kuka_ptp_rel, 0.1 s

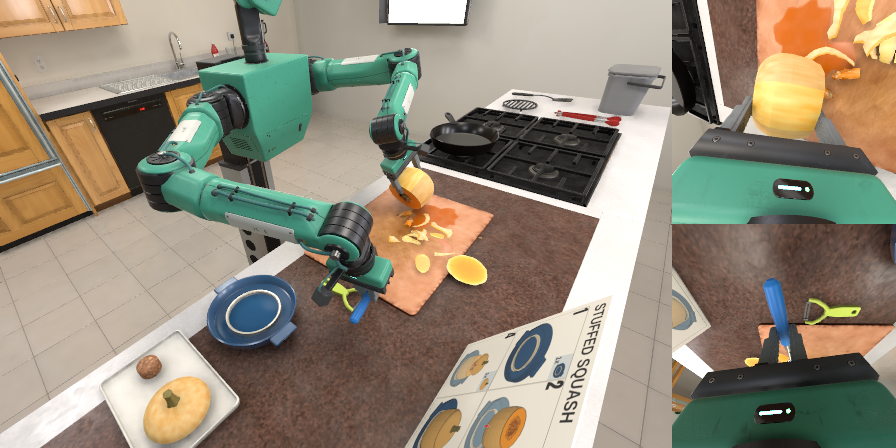R joints 91 54 -94 64 109 -82 -84, 703 -462 115, 4 30 -95, -100 -2 -4, 15. L joints 98 4 -104 84 84 -101 -119, 607 -2 128, 18 45 -88, -24 -84 -48, 85. Torso joints 690. Base. Camera 905 -860 618, -45 67 -59, 85 52 -6

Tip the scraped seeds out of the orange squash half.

R: PTP_REL {A1 -0.38, A2 1.41, A3 0.16, A4 -0.84, A5 -0.42, A6 -0.21, A7 -1.21}
R: GRIP(0.0)
L: PTP_REL {A1 0.94, A2 -0.76, A3 -1.34, A4 1.19, A5 -0.93, A6 0.00, A7 -1.60}
L: GRIP(60.3)
